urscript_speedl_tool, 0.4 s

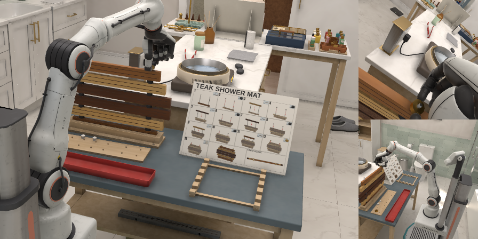R -66 542 1668, 1 100 -1, 26 0 96, 15, tips 24 41 155, 25 90 156, 9 64 98, -14 59 88, -31 58 79. Base. Camera 856, 3 41 91, 100 -7 0

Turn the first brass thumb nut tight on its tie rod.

speedl(in_tool([0.000, 0.000, 0.000, 0.00, 0.00, 0.00]), a=5)
rq_move(238)
set_thumb([-0.043, 0.016, 0.002])
set_index([0.042, -0.017, 0.000])
set_middle([0.000, 0.000, 0.000])
set_ring([0.000, 0.000, 0.000])
set_little([0.000, 0.000, 0.000])
set_base([0.000, 0.000, 0.000])
